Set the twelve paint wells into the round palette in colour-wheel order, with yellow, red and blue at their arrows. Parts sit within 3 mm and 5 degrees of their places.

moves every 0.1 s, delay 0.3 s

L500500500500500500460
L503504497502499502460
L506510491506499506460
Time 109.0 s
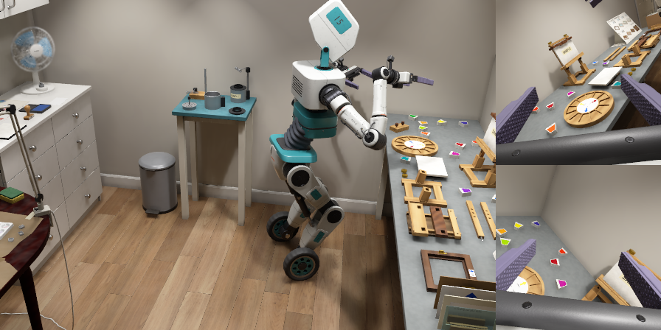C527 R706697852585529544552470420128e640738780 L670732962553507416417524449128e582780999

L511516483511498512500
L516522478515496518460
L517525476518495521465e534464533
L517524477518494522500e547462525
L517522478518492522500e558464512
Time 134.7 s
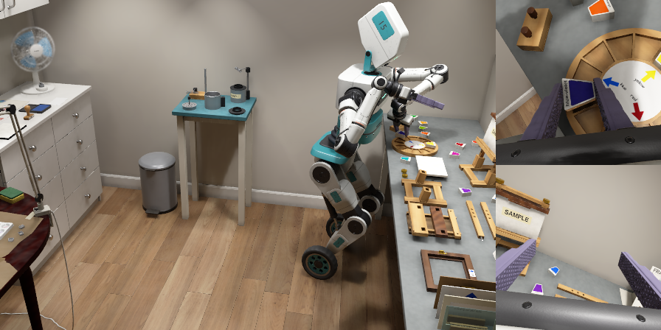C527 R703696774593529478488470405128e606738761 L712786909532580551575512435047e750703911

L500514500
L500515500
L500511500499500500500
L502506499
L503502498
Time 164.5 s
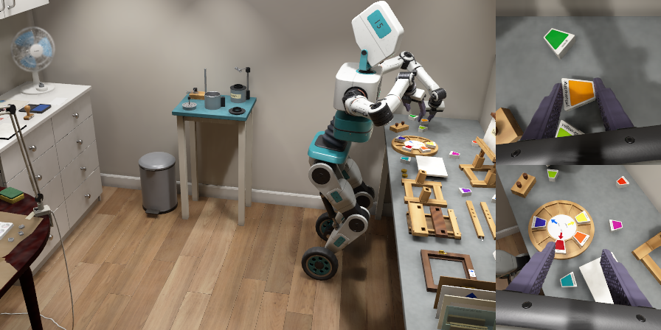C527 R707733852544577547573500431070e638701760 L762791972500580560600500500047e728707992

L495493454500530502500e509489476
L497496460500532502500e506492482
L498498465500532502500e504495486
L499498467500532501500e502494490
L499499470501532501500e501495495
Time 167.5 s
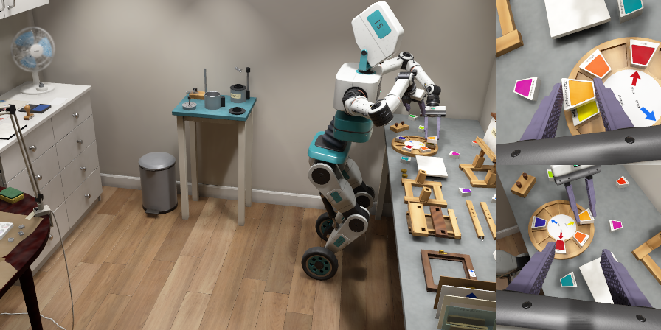C527 R707733852544577547573500431070e638701760 L745784883488580441407512534047e727708992

L497503498499511499500
hold
hold
hold
hold
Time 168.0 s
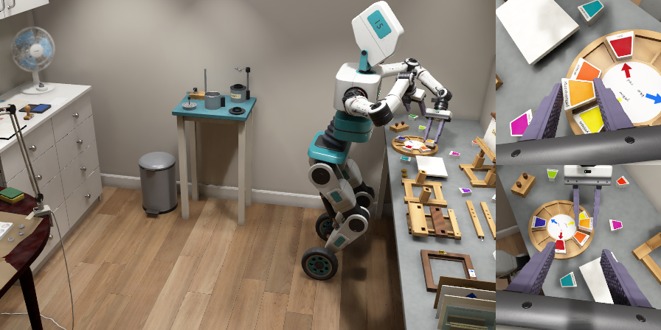C527 R707733852544577547573500431070e638701760 L741786879468579447425513565047e734714982

hold
L501508500501500500500
L502516500
L501516500
L500511500
L498505501
L497502503
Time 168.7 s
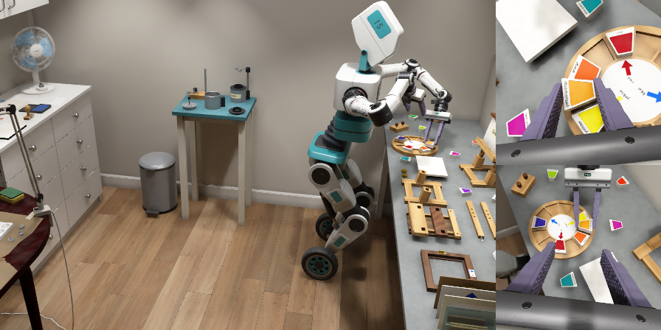C527 R707733852544577547573500431070e638701760 L742789879468579448425512565047e734716981

L498502502502500502500e502498496
L500503500504501505500e505497489
L501504499505501507500
L501503499505500506500
L500501499503499503500
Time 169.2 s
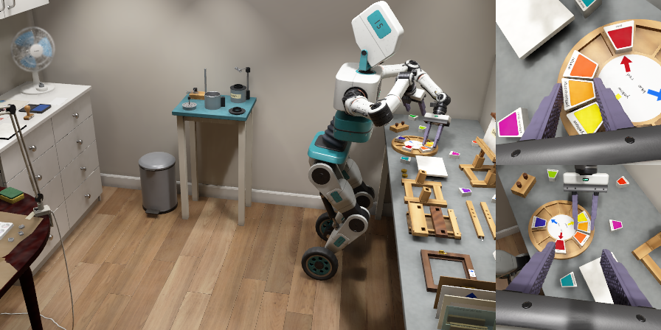C527 R707733853544577547573500431070e638701760 L741793880468580449425511565047e734717980

L500500500
L500500500500500500500
hold
L500500500500500500523
hold
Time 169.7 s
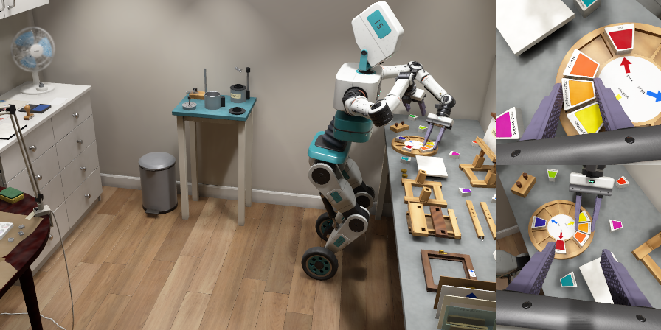C527 R707733852544577547573500431070e638701760 L741794880461580454424500566047e737717975

hold
hold
hold
hold
hold
hold
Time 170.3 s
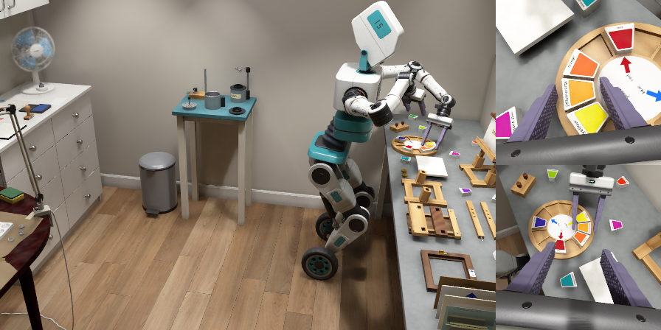C527 R707733852544577547573500431070e638701760 L741794880461580454425500566070e737717975

L500493500
L501485499
L509477495500498500500
L519475491499496501500
L533480484498493502500
L545489478498490502500
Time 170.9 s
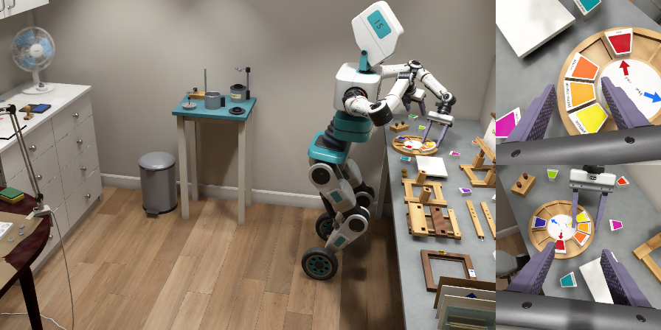C527 R707733852544577547573500431070e638701760 L742789879461580454424500565070e736716975

L550499475498491502500
L547507477498494501500e509511458
L534515483499497500500
L520518490
L509513496
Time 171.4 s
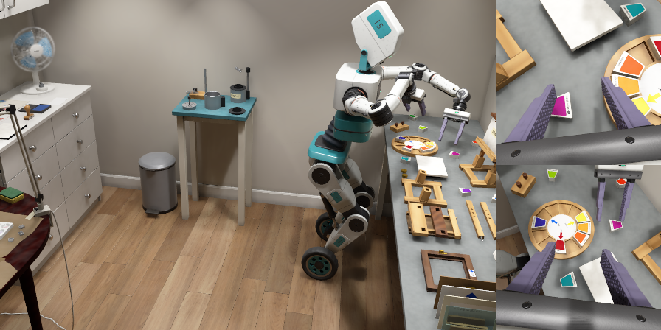C527 R707733852544577547573500431070e638701760 L763783869465577447416499554070e739716964

L503505499500499499500
hold
L500500501
L500502501
L500508500
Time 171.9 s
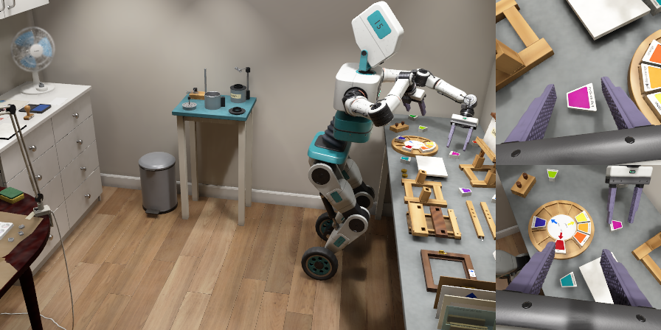C527 R707733852544577547573500431070e638701760 L771788865466577446415500553070e741721953

L500514500
L500518500
L501518500500500500460
L500512500500500500460
L500505500500500500460
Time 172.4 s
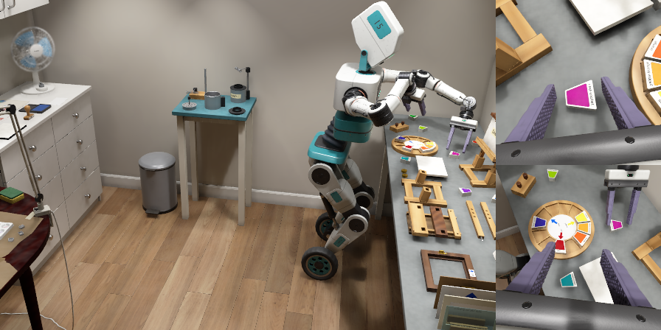C527 R707733852544577547573500431070e638701760 L771793865466577446415500553070e741722952

L500501500500500500460
L500501500500500500460
L500501500500500500490
L500501500500500500490
L500501500500500500490
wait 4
R500493500 L499489499
R500485500 L495477498
R500475501e502486503 L484465494500501500500
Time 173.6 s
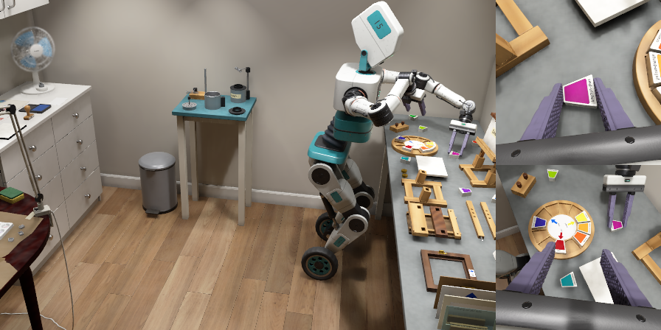C527 R707733852544577547573500431070e638701760 L771797865466577446415500553047e740726951

R500467500e503484504 L470460490500503500500
R500463500 L459463486500507500500
R500463500 L452469485500511501500
R500463500 L451469485500516501500e500483491
R500464500 L452466486499520501500e500482483
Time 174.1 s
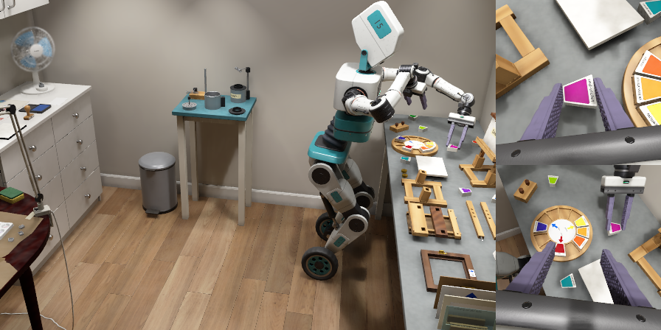C527 R707723852544577547573500431070e639696761 L764784863466577446416500554047e741717956

R500464500 L453463487499523501500
R500465500 L456463488500523501500
R500471500 L466469491500519500500
R500479500 L476478494500514500500
R501489501 L488489498500508501500
